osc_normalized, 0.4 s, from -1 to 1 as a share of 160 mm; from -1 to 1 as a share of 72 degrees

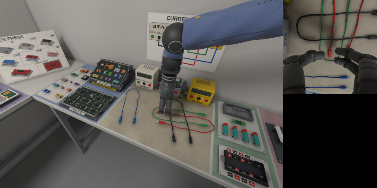R 583 148 47, 0 0 -100, -95 -32 0, 25, tips 0 -24 158, 15 23 160, -15 23 160. Camera 131 38 528, 67 36 -65, 47 -88 0

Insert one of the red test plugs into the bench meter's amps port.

[-0.016, 0.009, -0.049, 0.001, 0.001, -0.017, 0.68, 0.000, 0.000, 0.000, 0.000, 0.000, 0.000, 0.000, 0.000, 0.000]
